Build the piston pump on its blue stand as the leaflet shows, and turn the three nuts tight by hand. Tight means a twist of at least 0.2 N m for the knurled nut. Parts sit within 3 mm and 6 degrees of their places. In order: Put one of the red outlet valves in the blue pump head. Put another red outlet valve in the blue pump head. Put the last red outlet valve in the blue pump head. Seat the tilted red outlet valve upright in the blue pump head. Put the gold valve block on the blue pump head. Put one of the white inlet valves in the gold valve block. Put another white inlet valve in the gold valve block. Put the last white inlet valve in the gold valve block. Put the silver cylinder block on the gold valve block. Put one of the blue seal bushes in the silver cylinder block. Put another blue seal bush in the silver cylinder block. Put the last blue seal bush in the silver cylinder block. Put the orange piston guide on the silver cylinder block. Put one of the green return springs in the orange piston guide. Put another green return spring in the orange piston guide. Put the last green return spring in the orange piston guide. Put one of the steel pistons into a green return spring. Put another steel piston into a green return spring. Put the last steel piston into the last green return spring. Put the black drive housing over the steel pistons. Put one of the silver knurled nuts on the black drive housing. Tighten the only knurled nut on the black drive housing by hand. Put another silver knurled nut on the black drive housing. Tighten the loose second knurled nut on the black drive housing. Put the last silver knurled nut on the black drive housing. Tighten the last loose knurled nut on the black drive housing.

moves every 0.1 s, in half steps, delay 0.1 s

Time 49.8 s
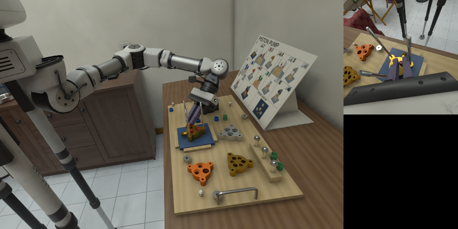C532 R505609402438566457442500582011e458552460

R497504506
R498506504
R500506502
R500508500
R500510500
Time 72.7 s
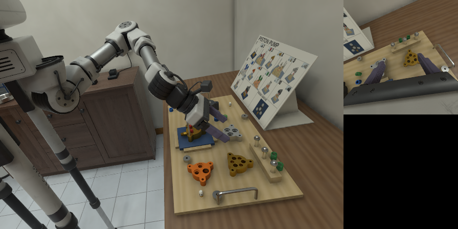C532 R533596366572569492490500401088e462531453

R512576471501440504500e594560395
R506574487501454504500e563558421
R502560496502472502500e534542456
R500536500
R498516502500498500500
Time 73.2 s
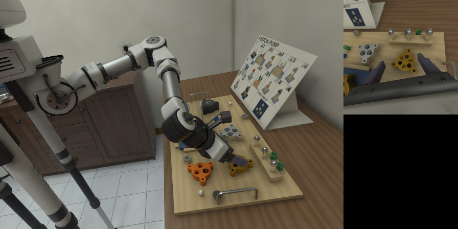C532 R536614359565572525536500407088e484544430

hold
hold
hold
R502518498
R502532496498500500500
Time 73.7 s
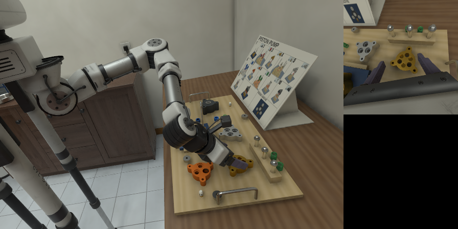C532 R536616359565571526537500407088e484546430

R502536496
R500526498500500500477
R500514500
hold
hold
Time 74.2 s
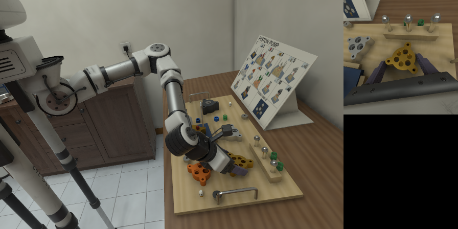C532 R537623358565572526537500407076e485550428

R500500500
hold
R500498500
R500482500
R500462500498504500500
R502434498498518500500
R498416498500534500500e464434548
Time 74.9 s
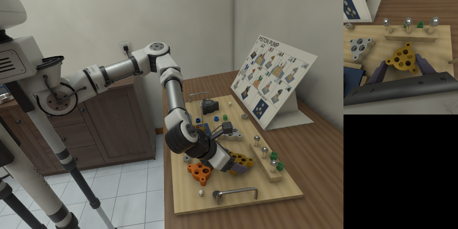C532 R537620358565572525536500407076e485548430

R488412515500550498500e433424580
R475420535500562500500e399430608
R465432550500568500500e370440620
R461440553498570500500
R459448553498570500500e351474596
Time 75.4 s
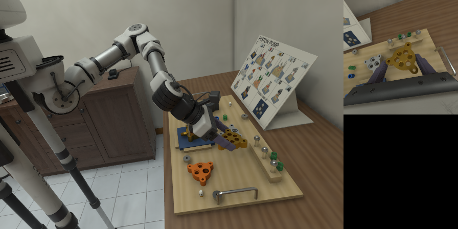C532 R533600364568573493491500400076e465531451

R461450551498568500500e360468569
R468456544498560498500e384454538
R475460537498550498500e413466521
R479464536498544498500e433528532
R475462539498548498500e445604547
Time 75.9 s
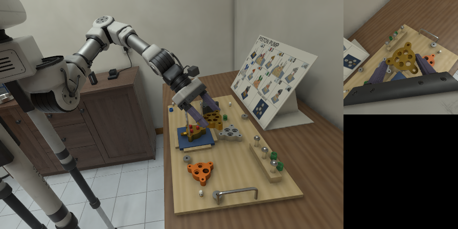C532 R524588377554573458439500421076e433522466

R468460544498554500500e456640547
R464456548496558499500e472620527
R459452553496562499500
R458452557498560500500
R459460555498552500500
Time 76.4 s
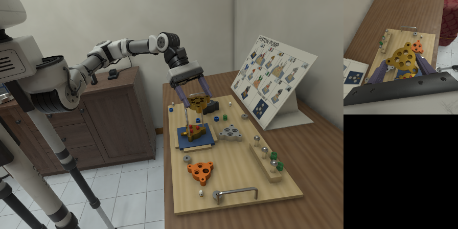C532 R515578389528573437409500459076e422547475

R466478544498542500500
R481510526498532500500
R491532509498524502500
R496534499500516502500
R498522500
